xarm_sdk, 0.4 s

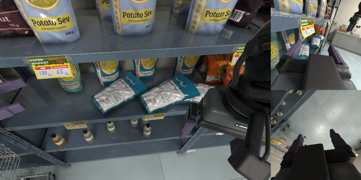R 383 -86 358, 0 0 -100, 0 -100 0, 94. L 345 430 335, 74 -67 0, -67 -74 0, 94. Base. Head 20 49. Camera 233 26 633, 62 22 -75, 34 -94 0
right.set_servo_cartesian([382.9, -85.8, 357.8, 180.0, 0.0, -0.1])
right.set_gripper_position(850)
left.set_servo_cartesian([345.2, 430.3, 335.4, 48.7, -89.9, 89.2])
left.set_gripper_position(850)
base.move(0.0, 0.0, 0.0)
head.move(19.7, 49.0)

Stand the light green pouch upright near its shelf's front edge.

right.set_servo_cartesian([382.6, -85.4, 350.6, 180.0, 0.0, -0.1])
left.set_servo_cartesian([344.9, 430.7, 328.4, 51.8, -89.9, 86.2])
base.move(0.3, -0.2, 0.0)
